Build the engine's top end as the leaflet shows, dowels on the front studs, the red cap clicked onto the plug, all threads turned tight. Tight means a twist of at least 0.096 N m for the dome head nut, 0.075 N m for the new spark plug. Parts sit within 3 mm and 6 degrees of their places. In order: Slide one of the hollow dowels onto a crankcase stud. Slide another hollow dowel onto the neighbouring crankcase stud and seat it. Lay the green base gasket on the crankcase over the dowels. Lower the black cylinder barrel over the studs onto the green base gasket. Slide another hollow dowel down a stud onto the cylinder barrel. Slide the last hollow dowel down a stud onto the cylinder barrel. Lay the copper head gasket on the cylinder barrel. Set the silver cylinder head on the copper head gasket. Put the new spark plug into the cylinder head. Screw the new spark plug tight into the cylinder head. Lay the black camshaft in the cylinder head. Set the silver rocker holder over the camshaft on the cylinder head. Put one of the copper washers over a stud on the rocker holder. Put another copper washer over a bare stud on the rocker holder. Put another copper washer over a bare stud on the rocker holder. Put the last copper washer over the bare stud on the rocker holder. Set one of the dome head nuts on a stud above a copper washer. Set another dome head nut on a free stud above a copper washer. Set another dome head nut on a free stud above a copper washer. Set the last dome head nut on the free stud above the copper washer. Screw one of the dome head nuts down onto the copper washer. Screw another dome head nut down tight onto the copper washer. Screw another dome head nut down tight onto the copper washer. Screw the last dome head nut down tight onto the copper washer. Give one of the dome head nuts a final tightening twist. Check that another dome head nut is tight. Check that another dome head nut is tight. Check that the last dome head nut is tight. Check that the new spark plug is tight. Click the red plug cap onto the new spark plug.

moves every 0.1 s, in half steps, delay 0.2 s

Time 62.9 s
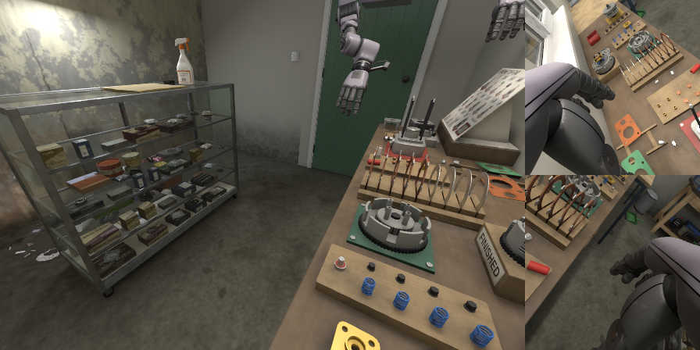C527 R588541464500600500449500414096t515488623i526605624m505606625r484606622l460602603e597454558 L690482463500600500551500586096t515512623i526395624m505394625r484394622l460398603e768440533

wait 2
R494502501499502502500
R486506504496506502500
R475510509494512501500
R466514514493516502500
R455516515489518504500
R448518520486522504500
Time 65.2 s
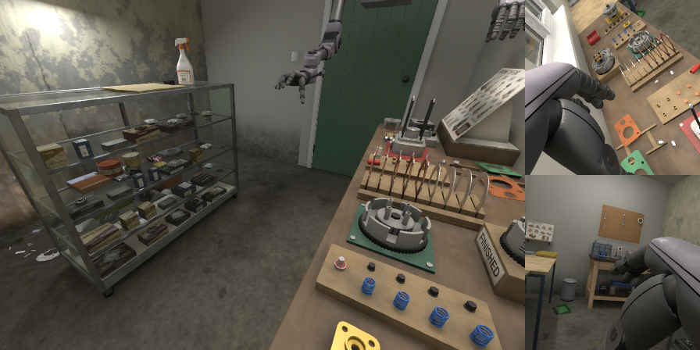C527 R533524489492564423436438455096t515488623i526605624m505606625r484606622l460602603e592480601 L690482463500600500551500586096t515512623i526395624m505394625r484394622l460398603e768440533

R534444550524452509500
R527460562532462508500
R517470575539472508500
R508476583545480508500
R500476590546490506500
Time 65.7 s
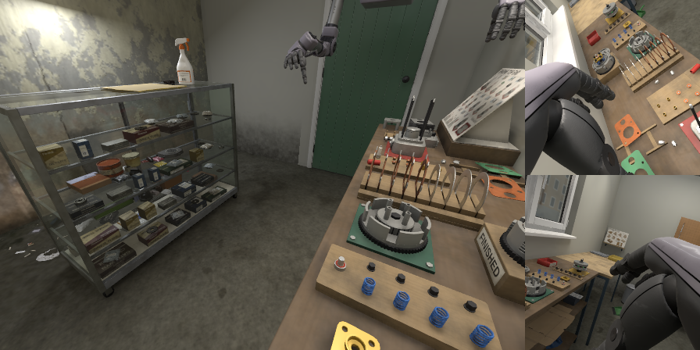C527 R541511505515580442466449421096t515488623i526605624m505606625r484606622l460602603e591482616 L690482463500600500551500586096t515512623i526395624m505394625r484394622l460398603e768440533

R492476591543502506500
R488474592542508508500
R486472588539514508500
R484470582535518507500
R487472574529518505500
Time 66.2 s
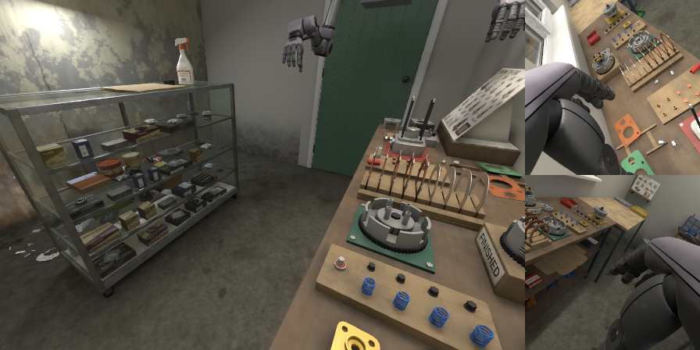C527 R539505529509596475467479408096t515488623i526605624m505606625r484606622l460602603e589482626 L690482463500600500551500586096t515512623i526395624m505394625r484394622l460398603e768440533

R488472567523518506500
R491474554519516505500
R493480541515514504500
R495486529510510503500
R499492517506504502500
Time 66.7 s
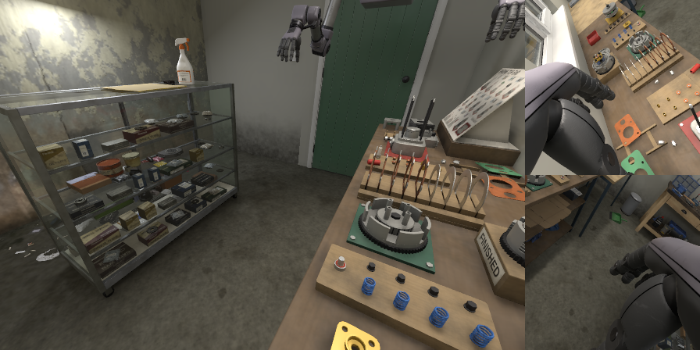C527 R536498548501600496452498412096t515488623i526605624m505606625r484606622l460602603e587481633 L690482463500600500551500586096t515512623i526395624m505394625r484394622l460398603e768440533

hold
R500500500
R498500499500500500500
hold
hold
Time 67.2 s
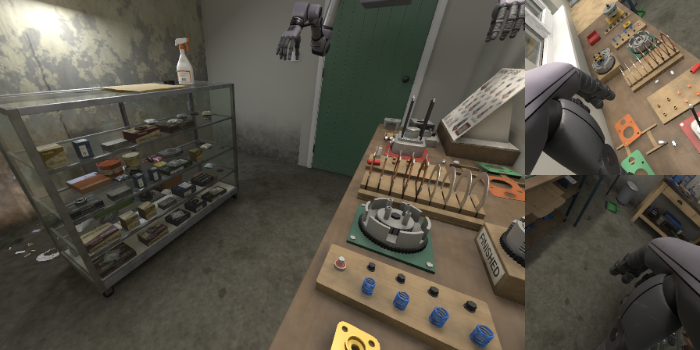C527 R535496551500600500449500414096t515488623i526605624m505606625r484606622l460602603e587481634 L690482463500600500551500586096t515512623i526395624m505394625r484394622l460398603e768440533

L498508503500496500500
L493518509500492500500
L484534520500486500500
L476548530500480500500
L470556535500476500500
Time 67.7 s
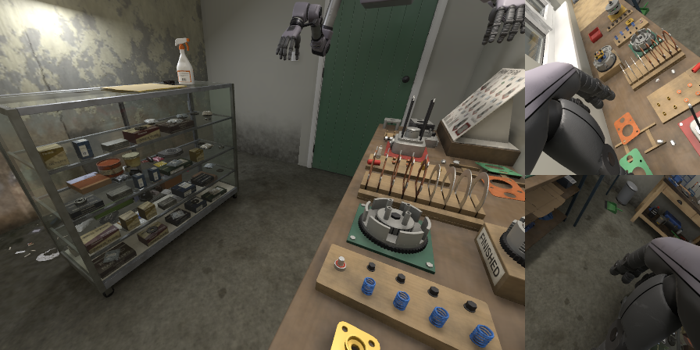C527 R535496551500600500449500414096t515488623i526605624m505606625r484606622l460602603e587481634 L688486465500600500546500589096t515512623i526395624m505394625r484394622l460398603e759455541

L470558535498476499500
L478548528500480497500
L486530517501488498500
L495514506500494500500
L498504503
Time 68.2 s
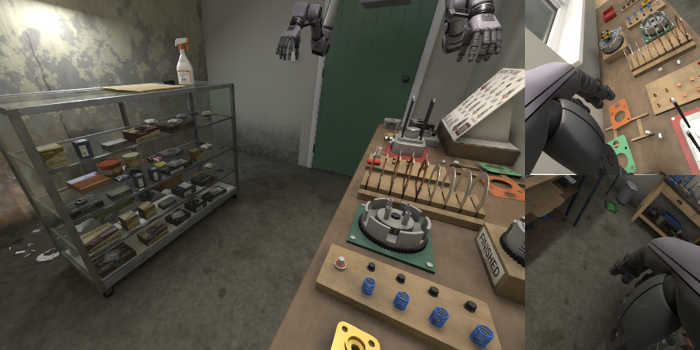C527 R535496551500600500449500414096t515488623i526605624m505606625r484606622l460602603e587481634 L682499472500600500529500596096t515512623i526395624m505394625r484394622l460398603e729478561

hold
hold
hold
Lm500504500
Lm500524497r501516501l501505502
Lm500550480r504544492l506528506
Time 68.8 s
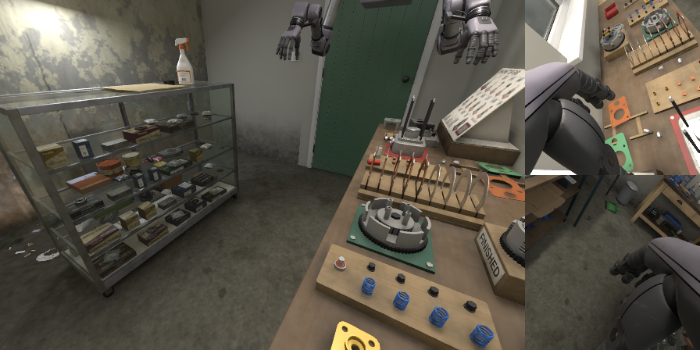C527 R535496551500600500449500414096t515488623i526605624m505606625r484606622l460602603e587481634 L681499473500600500528500596096t515512623i526395624m505395625r484394622l460398603e728479562

Li500501500m500555456r505562465l512557490
Lm500534457r503547448l511557461
Lm500512473r501521458l506532454
Lm500503492l501507470
Lm500501495r500500492l499499489
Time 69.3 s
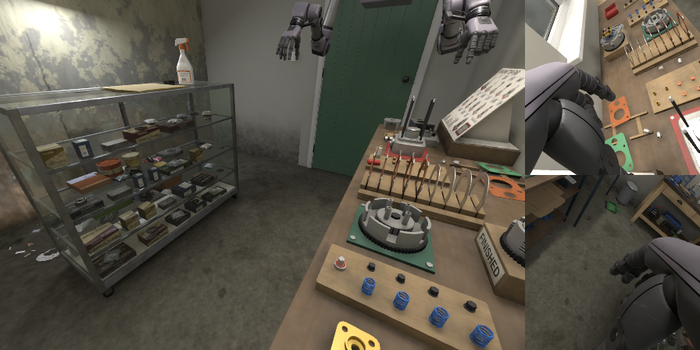C527 R535496551500600500449500414096t515488623i526605624m505606625r484606622l460602603e587481634 L681499473500600500528500596072t515512623i526396625m505455579r489460574l473463572e728479562

Ll500500495
B501501498
B504504493
B509507487
B513510481
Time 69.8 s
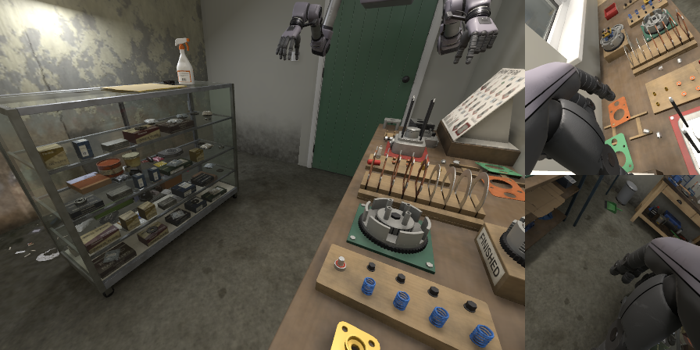C527 R535496551500600500448500415096t515488623i526605624m505606625r484606622l460602603e588481634 L680499472500600500529500596071t515512623i526396624m505456575r489460566l473462560e728479560

B516513475
B519516469
B523519463
B528522458
B531524454
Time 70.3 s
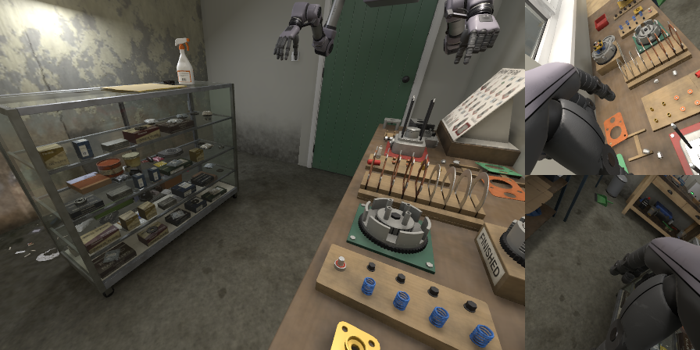C527 R532496552500600500440500420096t515488623i526605624m505606625r484606622l460602603e593481629 L668499458500600500539500592071t515512623i526396624m505456575r489460566l473462560e724479541

B533526449
B537528443
B540530440
B542532436
B545534431
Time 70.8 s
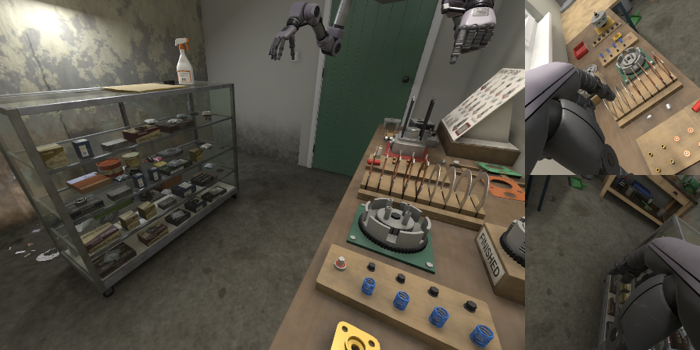C527 R526496554500600500427500432096t515488623i526605624m505606625r484606622l460602603e599481620 L644499437500600500554500584071t515512623i526396624m505456575r489460566l473462560e716479514

B548535427
L499498498500500500500 B549536426
B552538422
B554540419
B555540418
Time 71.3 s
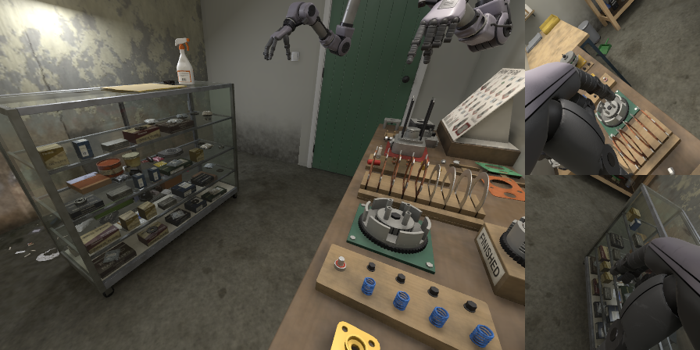C527 R519496559500600500411500454096t515488623i526605624m505606625r484606622l460602603e607481604 L602499416500600500575500566071t515512623i526396624m505456575r489460566l473462560e691479471

B555540417
B556540416
R500500500 B558542413
B556541415
B556541416
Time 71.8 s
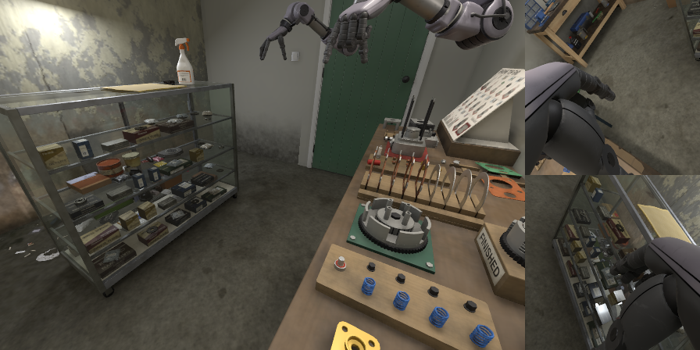C527 R512496568500600500401500488096t515488623i526605624m505606625r484606622l460602603e610481578 L540499405500600500593500537071t515512623i526396624m505456575r489460566l473462560e639479423

B556541416
B555540418
B555540417
B553539420
B553538421
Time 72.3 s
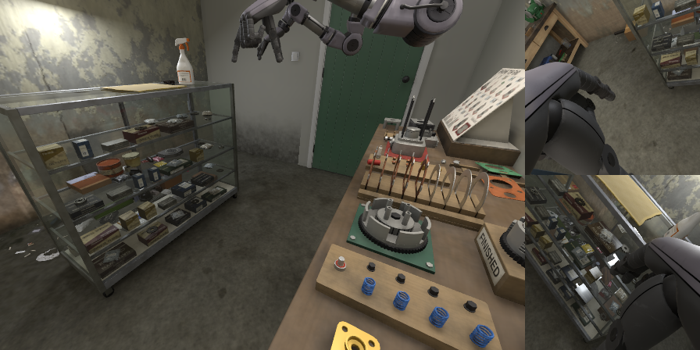C527 R509496578500600500402500519096t515488623i526605624m505606625r484606622l460602603e605481557 L485499414500600500600500506071t515512623i526396624m505456575r489460566l473462560e584479401

B549536426
B548536427
B545534432
B543532435
B541531438
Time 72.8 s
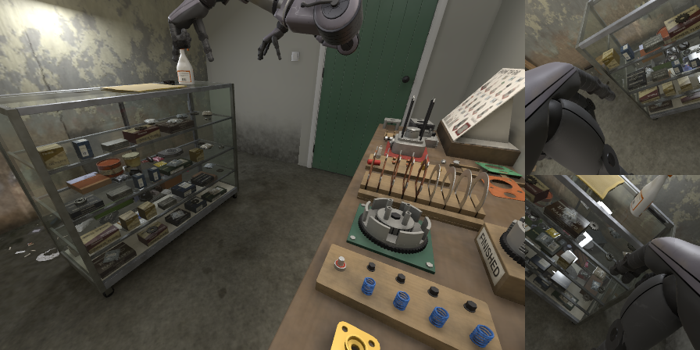C527 R509496587500600500411500546096t515488623i526605624m505606625r484606622l460602603e595481540 L440499436500600500598500478071t515512623i526396624m505456575r489460566l473462560e531479396

B537528443
B533526448
B530524453
B527521459
B523518464
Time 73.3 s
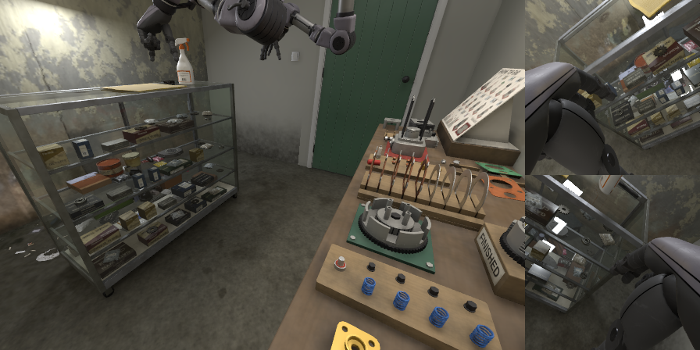C527 R510496594500600500422500562096t515488623i526605624m505606625r484606622l460602603e587481532 L413499460500600500591500459071t515512623i526396624m505456575r489460566l473462560e498479401

B519516469
B516514474
B513510481
B509507487
B505504492
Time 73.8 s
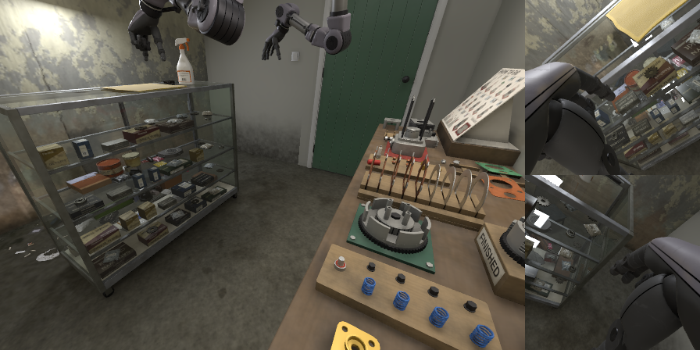C527 R512496597500600500430500572096t515488623i526605624m505606625r484606622l460602603e579481525 L398499477500600500585500448071t515512623i526396624m505456575r489460566l473462560e472479409

hold
B500500497
B499500494
B498500489
B497500485
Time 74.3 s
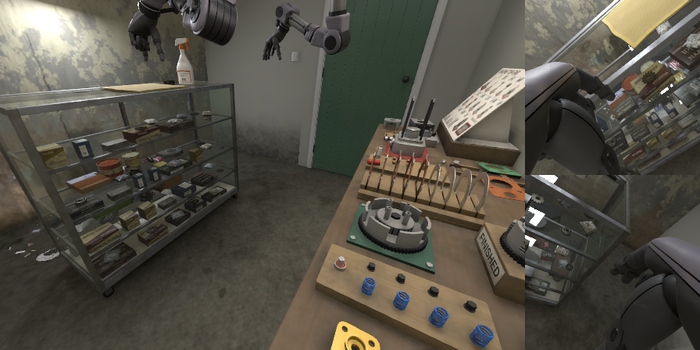C527 R513496598500600500432500573096t515488623i526605624m505606625r484606622l460602603e579481524 L397499480500600500584500446071t515512623i526396624m505456575r489460566l473462560e469479410

B497500481
B497501477
B496501473
B495500469
B495500465
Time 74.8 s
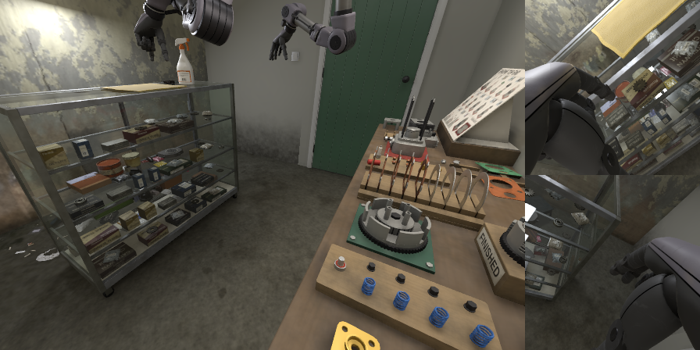C527 R525496597500600500438500578096t515488623i526605624m505606625r484606622l460602603e584481519 L400499488500600500580500440071t515512623i526396624m505456575r489460566l473462560e466479413

B494500462
B493501458
B493501455
B493501452
B492501448
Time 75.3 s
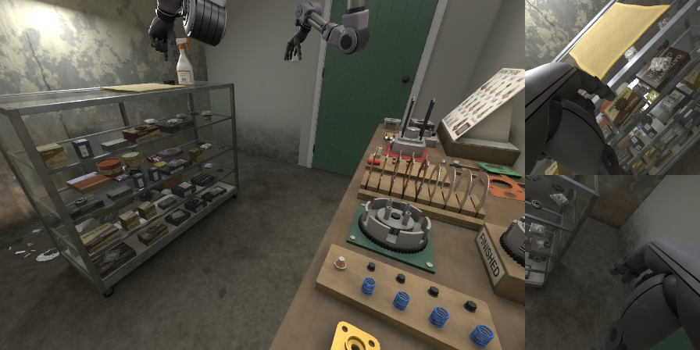C527 R544496594500600500449500586096t515488623i526605624m505606625r484606622l460602603e592481510 L406499503500600500571500430071t515512623i526396624m505456575r489460566l473462560e463479419

B492501444
B491500441
B490500438
B490501437
B490502434
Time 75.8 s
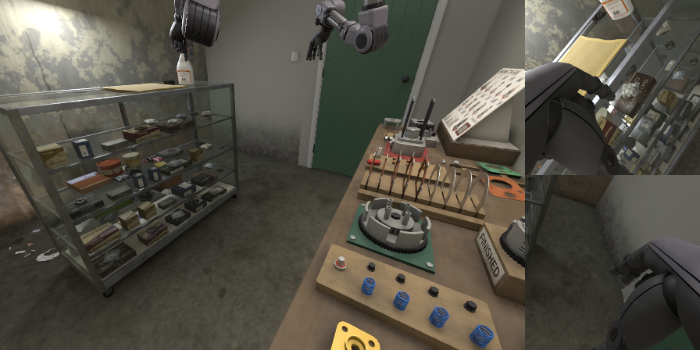C527 R576496583500600500470500595096t515488623i526605624m505606625r484606622l460602603e604481489 L421499526500600500553500415071t515512623i526396624m505456575r489460566l473462560e456479432

B490501432
B489501429
B489501426
B488501425
B488501423
